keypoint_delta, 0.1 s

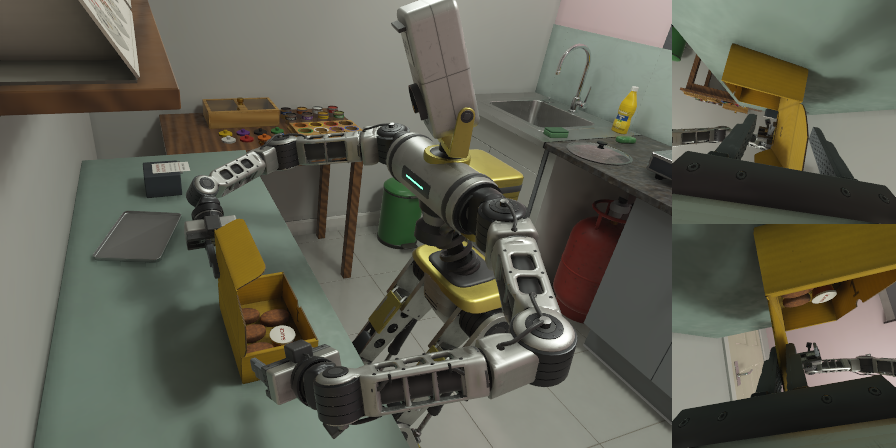R -198 612 844, 35 47 -81, 92 0 40, 8. L -53 610 604, -45 47 76, -86 0 -51, 70. Base. Camera 742, 4 49 87, 100 -7 0

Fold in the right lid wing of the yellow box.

R500502500504500502496500498 L457501474481500470464500493 B500500500
